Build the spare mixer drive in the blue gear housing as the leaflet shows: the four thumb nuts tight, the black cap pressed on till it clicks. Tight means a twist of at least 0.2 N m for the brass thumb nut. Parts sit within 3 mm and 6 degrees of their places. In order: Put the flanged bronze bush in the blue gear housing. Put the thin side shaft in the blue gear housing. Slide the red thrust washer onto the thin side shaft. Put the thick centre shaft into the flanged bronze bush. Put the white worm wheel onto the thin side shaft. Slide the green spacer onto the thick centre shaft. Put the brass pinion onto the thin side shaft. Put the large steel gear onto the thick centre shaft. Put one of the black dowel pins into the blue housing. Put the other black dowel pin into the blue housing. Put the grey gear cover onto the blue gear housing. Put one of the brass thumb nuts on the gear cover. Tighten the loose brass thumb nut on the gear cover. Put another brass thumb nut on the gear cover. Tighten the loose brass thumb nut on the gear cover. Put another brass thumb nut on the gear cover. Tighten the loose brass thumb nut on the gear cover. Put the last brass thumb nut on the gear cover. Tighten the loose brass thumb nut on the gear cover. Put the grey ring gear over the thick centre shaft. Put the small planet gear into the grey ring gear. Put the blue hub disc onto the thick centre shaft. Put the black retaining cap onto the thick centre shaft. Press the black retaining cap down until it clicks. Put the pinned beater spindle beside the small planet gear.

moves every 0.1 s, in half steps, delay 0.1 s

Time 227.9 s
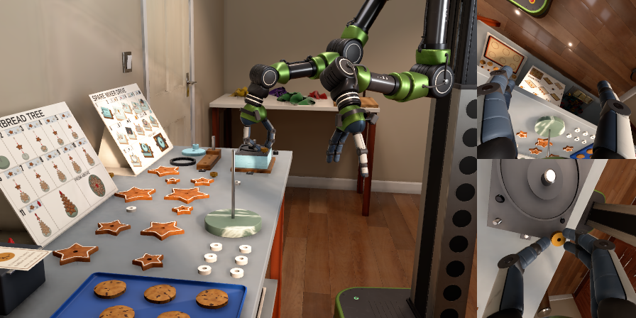C514 R519589653529595510590470530017t500483645i512516647m488517646e594512694 L571578555500600500535500407126t500575645i512426647m488426647e641529611

Rt500505500i500494500
Rt500499500i500493499m500495500
Ri500492499m500500499
Ri500492498m500500499
Ri500492499
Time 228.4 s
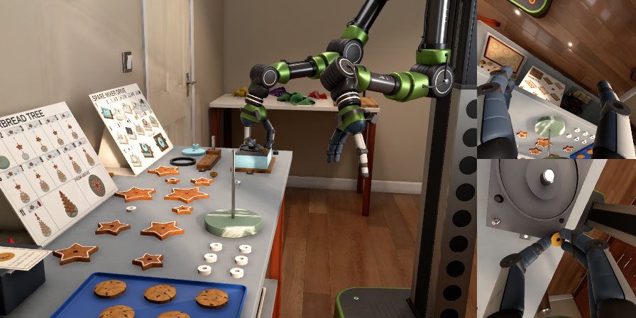C514 R520589653529595510590469530013t500483646i512513648m488514647e594512694 L571578555500600500535500407126t500575645i512426647m488426647e641529611

Rt500505498i500494497m500496499
Rt500509496i500491496m500493498
Rt500513495i500489494m500491497
R500500503498510501500t500511496m500491497
R500500506498536501500i500488495m500490497
R501500507498568501500
R502500511500604500500m500489496
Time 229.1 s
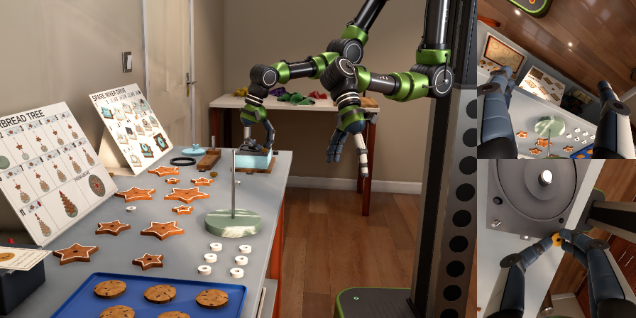C514 R520589653530595508592469525011t500485645i512512647m488514647e594512694 L571578555500600500535500407126t500575645i512426647m488426647e641529611

R503500513500632500500
R505500514501648502500
R506500513501654502500
R511500512501656502500
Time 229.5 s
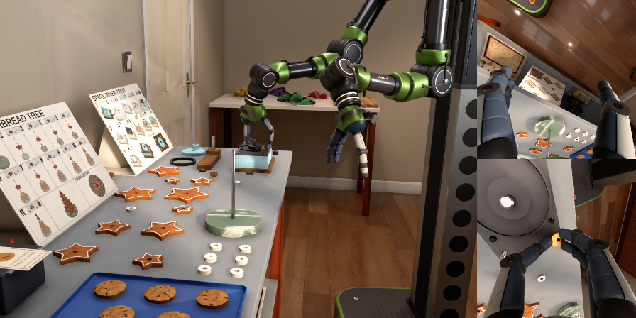C514 R520589654529595488588468465010t500485645i512512647m488514647e594513695 L571578555500600500535500407126t500575645i512426647m488426647e641529611

R512500511501656502500
R512500508503656500500
R514500507503656500500
R514500504502656499500
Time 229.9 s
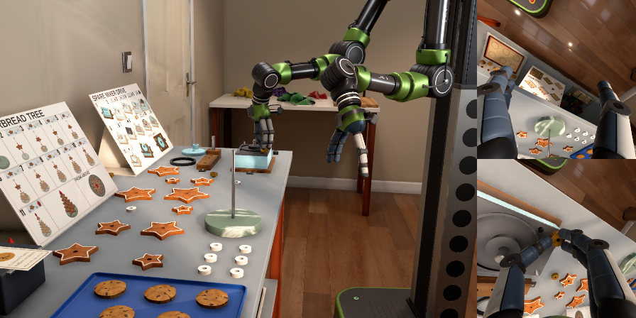C514 R521589655512595471539468414010t500485645i512512647m488514647e596514696 L571578555500600500536500407126t500575645i512426647m488426647e641529611

R514500501502656499500
R513500499502656499500m500491496
R513500497500656497500
R510500494500656497500
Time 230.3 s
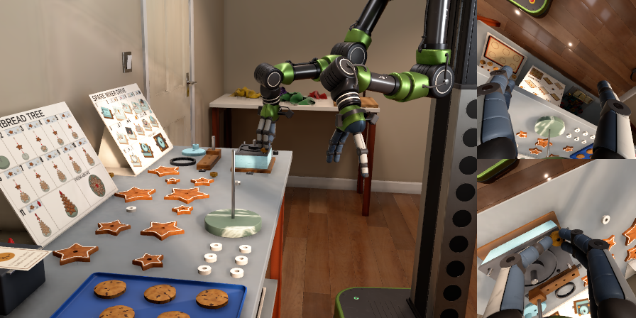C514 R522589654483595474450468419010t500485645i512512648m488514647e598515696 L571578555500600500536500407126t500575645i512426647m488426647e641529611

R508498493500658497500
R506498492500658497500
R503498492499658498500
R501498492499658498500
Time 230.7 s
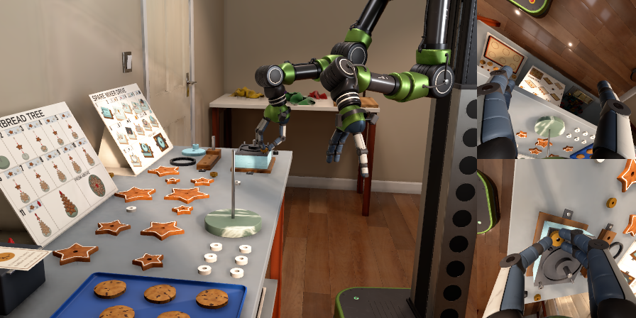C514 R523589653469595497406469487010t500485645i512512648m488514647e598515695 L571578555500600500536500407126t500575645i512426647m488426647e641529611

R499498493497658500500
R496498493497658500500
R495498494497658500500
R493498495497658500500
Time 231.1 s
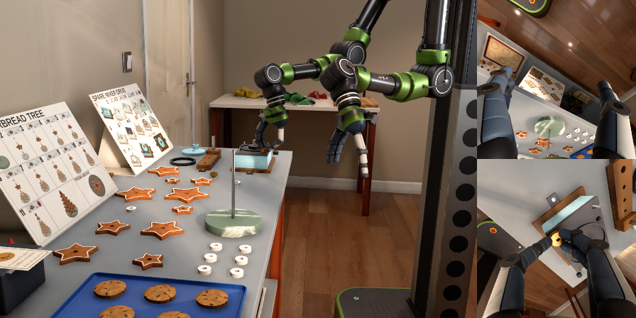C514 R522589652477595522430468564010t500485645i512512647m488513646e596514694 L571579555500600500536500407126t500575645i512426647m488426647e641529611

R492498499496658501500
R491498502497658503500
R490498504497656503500
R491498505497656503500t500512496i500490496m500493498
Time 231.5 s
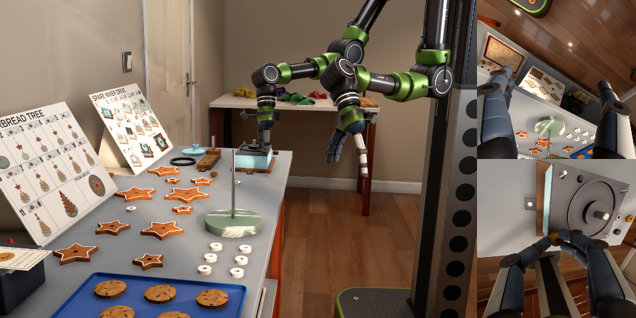C514 R521589652502595532504468595010t500484645i512511647m488513646e594513693 L571579555500600500535500407126t500575645i512426647m488426647e641529612

R491498505498638504500
R495498504498594504500
hold
hold
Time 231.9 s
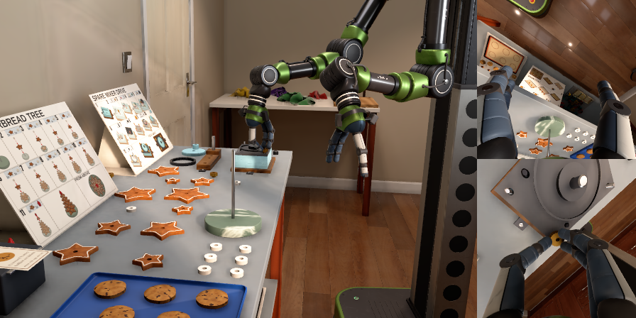C514 R520589652523595521569469565010t500485645i512511648m488513647e594512693 L571578555500600500535500406126t500575645i512426647m488426647e641529612

hold
hold
hold
Rt500509497i500490496m500493497
R501500502t500504499i500496499m500497499
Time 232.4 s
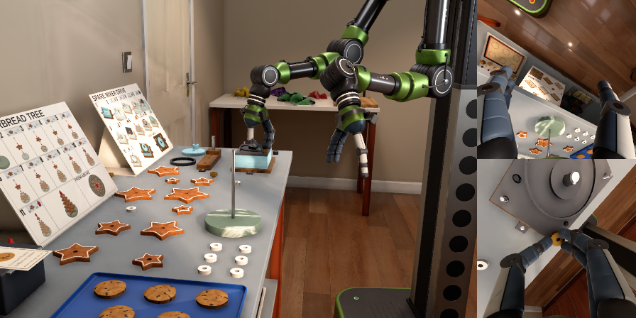C514 R520589652524595519574470560011t500485645i512512648m488514647e594512694 L571578555500600500535500407126t500575645i512426647m488426647e641529612

Rt500499500i500501500m500501500
Rt500498500i500502500m500502500
Rt500497500i500503500m500503500
Rt500496500i500504500m500504500
Rt500497500
Rt500501500i500504500
Rt500502500
R503498500500480500500t500501500i500503500m500501500
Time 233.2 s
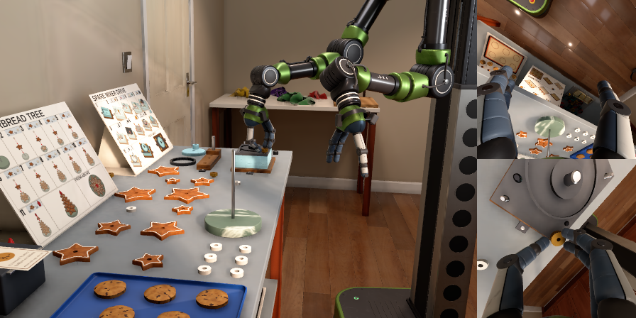C514 R520589652524595519574470560019t500481645i512516648m488518647e594512693 L571578555500600500536500407126t500575645i512426647m488426647e641529611

R504498499500450500500i500502499
R509498498500412500500t500499500i500501499m500500499
R513498497500380500500i500500499
R513498497500360500500
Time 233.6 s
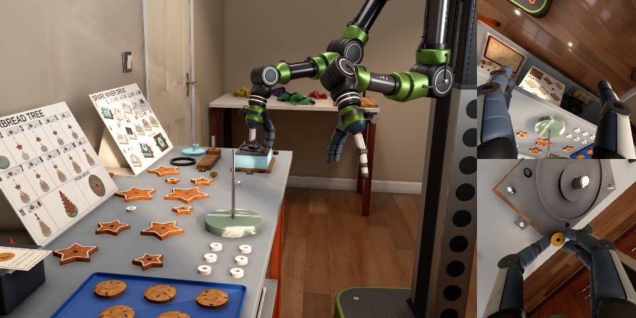C514 R520589652519595524559469575020t500482645i512519647m488519647e594512693 L571578555500600500535500407126t500575645i512426647m488426647e641529611

R514498498499350498500i500499500
R513498499499344498500
R514500501499344498500
R512500505499342498500
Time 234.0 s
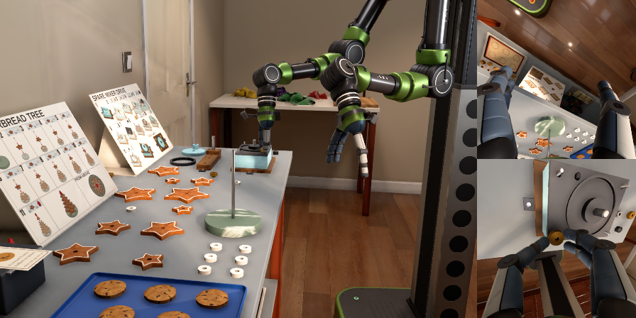C514 R522589652496595531487468594020t500481645i512518647m488518646e595513694 L571578555500600500535500407126t500575645i512426647m488426647e641529611

R512498508499344498500
R512498511499344498500
R509498511500344497500
R505498512500344497500
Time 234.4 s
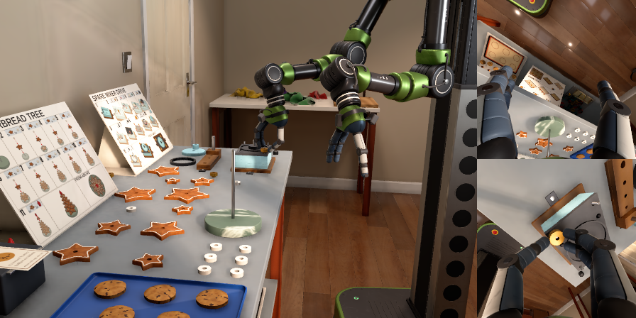C514 R523589653473595517419468550020t500481645i512518647m488518646e597515695 L571578555500600500535500407126t500575645i512426647m488426647e641529611

R503500513500344497500
R502500514500344497500
R501498513502344499500
R498498513502344499500
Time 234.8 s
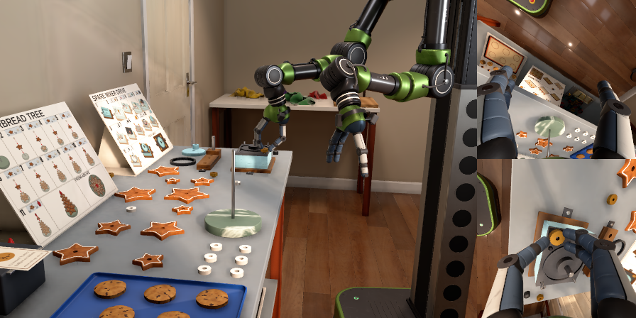C514 R523589654469595493407469480020t500481645i512518647m488518646e598515696 L571578555500600500535500407126t500575645i512426647m488426647e641529611

R496498511502344499500
R494498508502344499500
R492498507503344500500
R490498504503342500500
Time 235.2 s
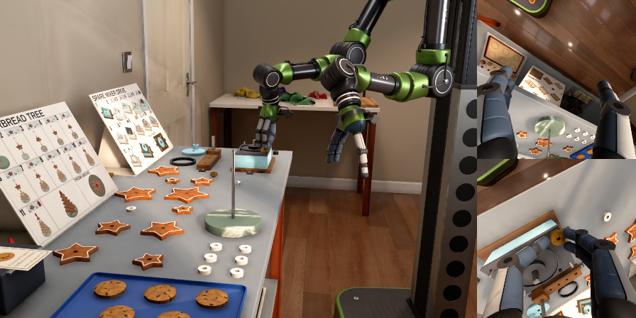C514 R522589655489595471465469412020t500481645i512518647m488518646e597515696 L571578555500600500535500407126t500575645i512426647m488426647e641529611

R490498501501342502500
R492498499501342502500
R493500498501344502500
R493498495501344502500
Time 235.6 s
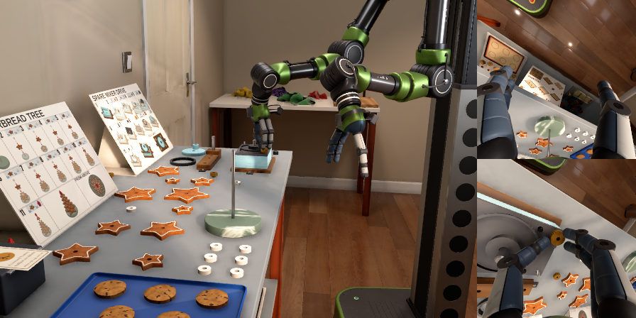C514 R520589654515595473546469417020t500481645i512518647m488518646e595513695 L571578555500600500535500407126t500575645i512426647m488426647e641529611

R495498491500344503500
R498498491500344503500
R499498490500348503500
R499498493500384503500
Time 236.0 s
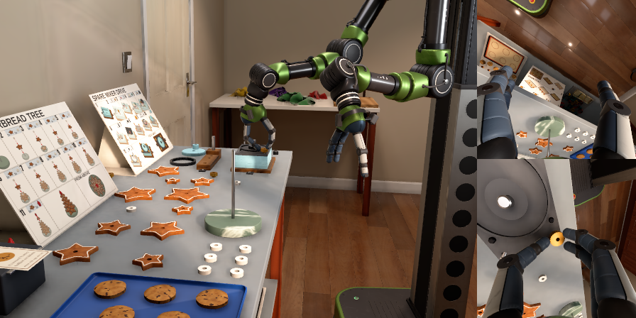C514 R520589653531595494593468482020t500481645i512518647m488518646e594512694 L571578555500600500535500407126t500575645i512426647m488426647e641529611

R499498498498430504500
hold
R501500504498490501500
hold
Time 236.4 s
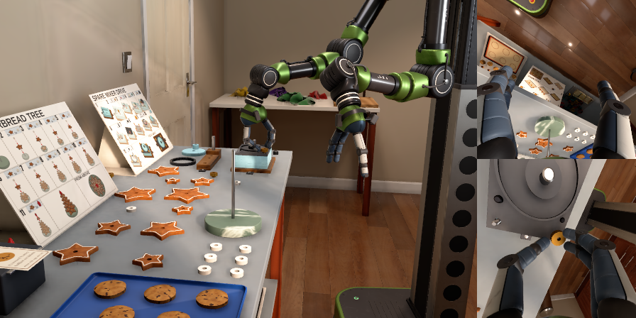C514 R519589653529595510591470530020t500481645i512518647m488518646e594512694 L571578555500600500535500407126t500575645i512426647m488426647e641529611

hold
Rt500504500i500494500m500496500
hold
Rt500504500m500496500
